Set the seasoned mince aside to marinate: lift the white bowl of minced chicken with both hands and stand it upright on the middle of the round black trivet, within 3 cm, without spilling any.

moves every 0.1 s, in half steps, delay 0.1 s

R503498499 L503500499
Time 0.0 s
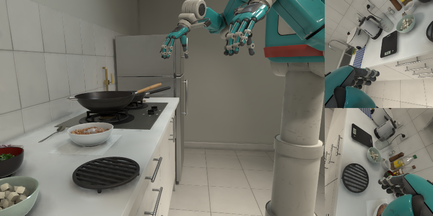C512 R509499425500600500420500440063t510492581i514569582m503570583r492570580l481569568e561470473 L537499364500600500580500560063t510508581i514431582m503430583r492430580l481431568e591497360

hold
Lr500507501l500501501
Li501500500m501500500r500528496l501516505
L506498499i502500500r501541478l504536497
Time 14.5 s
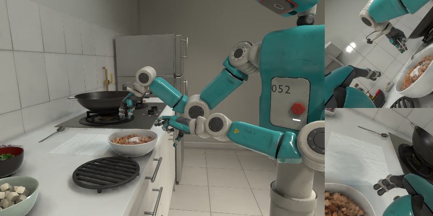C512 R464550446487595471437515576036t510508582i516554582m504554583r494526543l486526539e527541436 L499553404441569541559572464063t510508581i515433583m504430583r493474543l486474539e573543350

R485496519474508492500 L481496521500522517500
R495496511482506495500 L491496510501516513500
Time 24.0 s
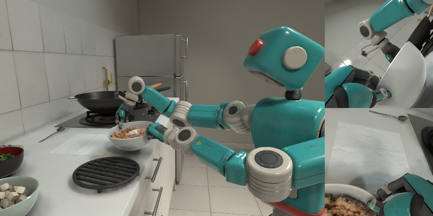C512 R459560447497587451436536568000t511529581i514535583m504536582r491533580l482530572e518551456 L487561417442562552544578457000t512469582i515459582m506464586r493473538l485473534e552558352

R507496497t506531475r502493497l499500500
hold
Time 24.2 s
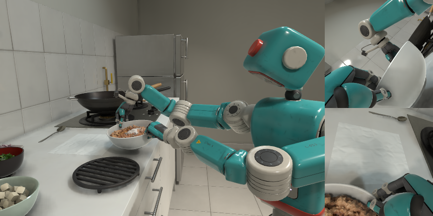C512 R459559447497587451436536568000t511528581i514535583m504535582r492533580l482530572e518551455 L487560417442562552544578457000t512469582i514459582m505464586r493472537l485473534e551557352

L505496503t504466474i500502500m492531471r500499500
R507498490 L504494498
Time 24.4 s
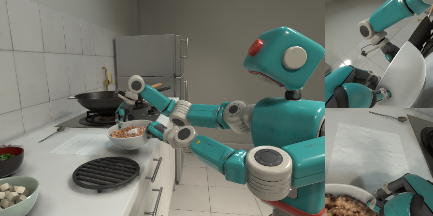C512 R459559447497587451436536568000t511529581i514535583m504536582r493533581l482531572e518551455 L487560417442562552544578457000t512469582i514459582m505464586r493472537l485473534e551557352

R501494477497496501500 L500492486499496504500
R492490458495492504500 L496490471498492506500
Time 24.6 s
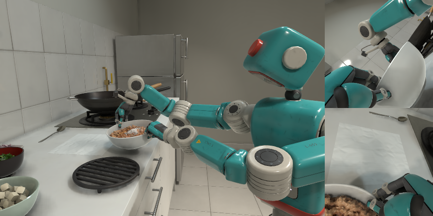C512 R458559446497587451436536568000t511529581i514535583m504536582r493533581l482531572e517551455 L487560417441562552544579457000t512469582i515458582m505464586r494472537l485473534e551557351

R485486439494490506500i497474483r500493496l501499499 L491486456497488505500
R478484422494486506500 L488484443496486507500t504467474m492531470
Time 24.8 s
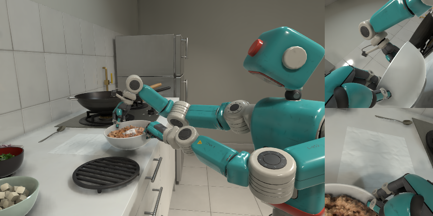C512 R457558441497586449433536565000t511529581i514535583m504536582r493533581l482531572e516551453 L486559413438561549544579457000t512469582i515458582m505464586r494471537l485473534e552558350

R472484409493482507500 L484486434494482508500e506486470
R469486399493482507500 L482490427494480508500e506484470
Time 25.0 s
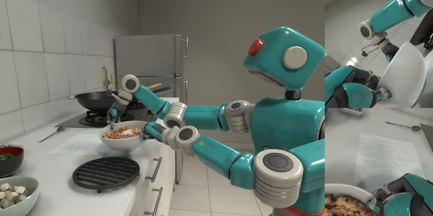C512 R453557433498585448429536561000t511529581i514535583m504536582r492533580l482531571e512551447 L484558406434561545545579458000t512469582i515458582m505464585r494471537l485473534e553557346

R468492397494482506500 L483492426496480507500
R474498403497482505500 L483500433498482503500
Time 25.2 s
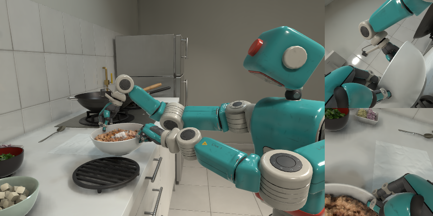C512 R449556422500584446424535555000t511529581i514535583m504536582r492533580l482531571e509550441 L482557398430560538546579460000t512469582i515458582m505464585r494471537l485473534e554555342

R479506416499484502500 L484508441499484502500t503467475m491532469
R486514435497488501500 L489514456499488502500
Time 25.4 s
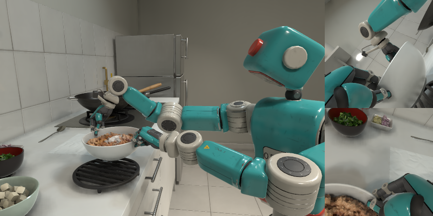C512 R446556413502584445420535549000t511529581i514535583m504536582r492533580l482531571e506548433 L479557390427560533548579462000t512469582i515459582m505464585r494471537l485473534e555556338

R493518454497492501500 L491518470500492500500
R497518472500496500500 L496518485502494501500
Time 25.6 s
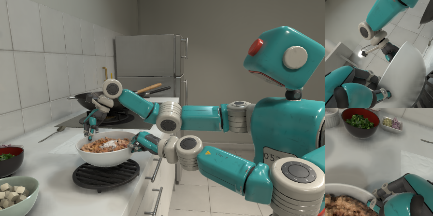C512 R443558407505583445418535546000t511529581i514535583m504536582r492533580l482531571e505547428 L478559386426560530549579463000t512469582i515459582m505464585r494471537l485473534e556557337

R504516483500498500500t505530476i497474482m500487493r501494497 L499516494
R508512491 L501512498
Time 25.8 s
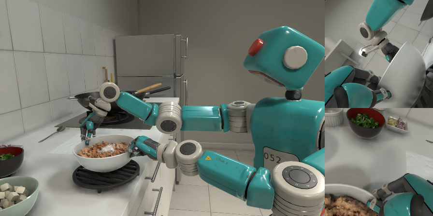C512 R442561405505584445418535545000t511529581i514535583m504536582r492533580l482531571e505546426 L478562384425560529549579464000t512469582i515458582m505464585r494471537l485473534e556559337

R509508494 L501508498i500501500
R511504495
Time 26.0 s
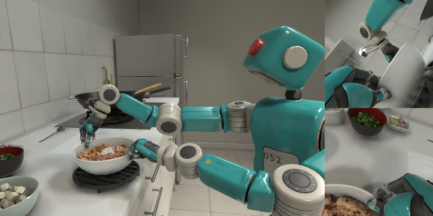C512 R442562404505584445418535545000t511529581i514535583m502535582r492533580l482531571e505548425 L478563384425560529549579464000t512469582i515458582m505464585r494471537l485473534e557560337

L502500501
hold
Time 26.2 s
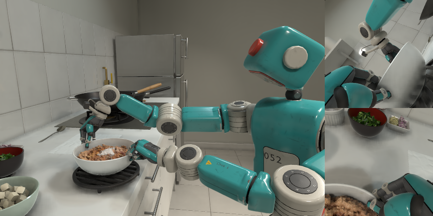C512 R442562404505583445418535545000t511529581i514535583m502535582r492533580l482531571e505548426 L478563384425560529549579464000t512469582i515458582m506464585r494471537l485473534e557561337

hold
Rt503525484i498479488m501490495r501495498 Lt502473483m494527479
Rt501509496i499492497m500497498r500498499 Lt500490496i500501500m498511495
Rt500499500i500501500m500501500r500501500l500501500 Lt500501500i500499500m500499500
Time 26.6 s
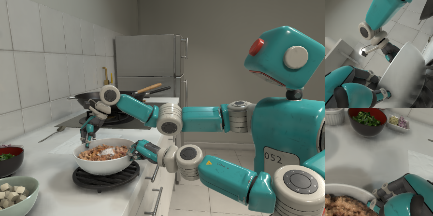C512 R443562404505583445418535545000t511528581i514535583m503536583r492533580l482531571e505548425 L478563384425560529549579464000t512470582i515458582m505464586r494471537l485473534e557561337

Rt500497500i500503500m499503500r500503500l500502500 Lt500503500i500496500m500497500
Rt500495500i500504499m500504500r500504500l499505500 Lt500504499i500494500m499495499
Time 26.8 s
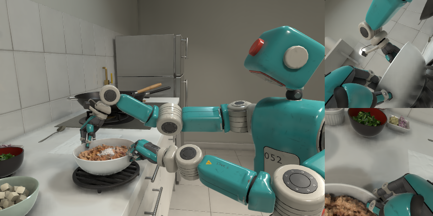C512 R443562404505583445418535545000t511527581i514537584m502537583r491535580l481532572e505548425 L478563384425560529549579465002t512472583i515457583m506463586r494471537l485473534e557561337

Rt500486500i500516499m500511499r500514500l500520500 Lt499518499i500485500m499482497r500502502l500500501
R506500499t499488501i500514498m500513500l500518500 Lt499521498i500490500m500485497r500501502l500501503
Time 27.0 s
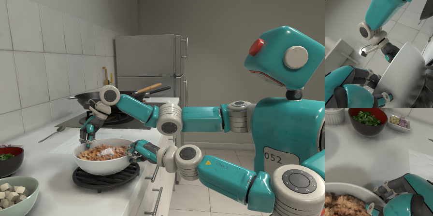C512 R443562404506583445418535545006t511524581i514540583m502540582r491538580l481535572e505548425 L477563384425559529549579465008t512474582i515453583m505460585r494472537l485473534e557561337

Ri500507499m500507500l502509500 Lt499514499i500497500m499492498r500501504
Rl501503500 Lt499504500i500504500
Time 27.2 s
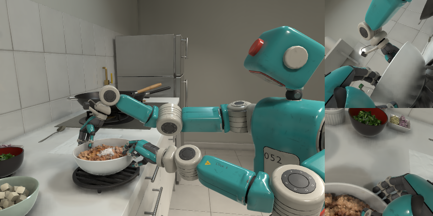C512 R442562404506583445418535545025t510515582i514551582m502549582r491548580l481549572e505548425 L477564384425559529549580465032t511489582i515445583m505448583r494473539l485474536e557561338

Ri500498501 Lt499499501m499501500r500501504l501500503
Lm500501500
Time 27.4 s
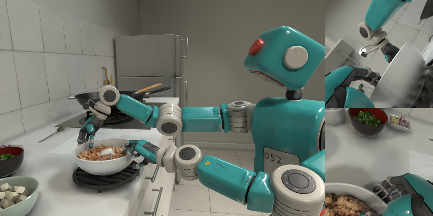C512 R443562404506583445418535545026t510513582i514550582m502549582r491549580l482550572e505548425 L477563384425559529549580465033t510491582i515448583m504448583r494473541l485474537e557561338

Lm500501500
R507496500 L506496499
